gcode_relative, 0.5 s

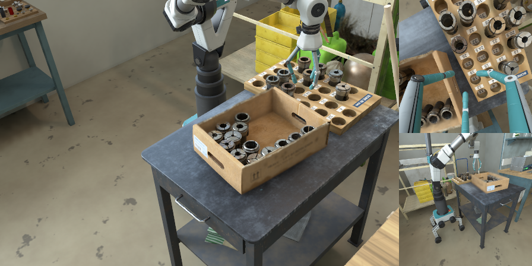R 596 -63 939, -1 4 -100, 84 54 1, 63, tips 0 -38 200, 33 19 199, -33 19 199. Base. Camera 1325 -1201 1771, -60 50 -62, 68 73 -8

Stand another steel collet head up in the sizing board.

G91 G1 X-45.5 Y-105.9 Z-0.5 A-0.9 B-0.6 C6.7 S63.2
